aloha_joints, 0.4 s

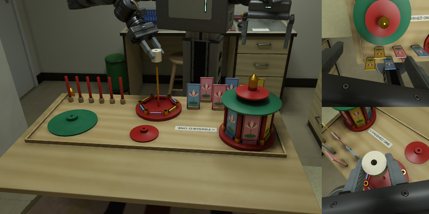R joints 91 27 -83 109 -51 -6 -79, 549 15 243, 26 69 -68, 94 -35 0, 37. L joints 134 33 -135 82 -78 38 128, 564 386 325, 0 0 -100, 0 -100 0, 110. Torso joints 695. Base. Camera 1472 455 595, -79 -37 -49, -40 91 -4
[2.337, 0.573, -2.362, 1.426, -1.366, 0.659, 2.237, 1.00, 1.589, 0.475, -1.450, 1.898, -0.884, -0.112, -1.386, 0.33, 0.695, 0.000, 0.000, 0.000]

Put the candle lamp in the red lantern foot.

[2.337, 0.573, -2.361, 1.426, -1.366, 0.660, 2.237, 1.00, 1.566, 0.484, -1.453, 1.896, -0.867, -0.117, -1.405, 0.25, 0.695, 0.000, 0.000, 0.000]
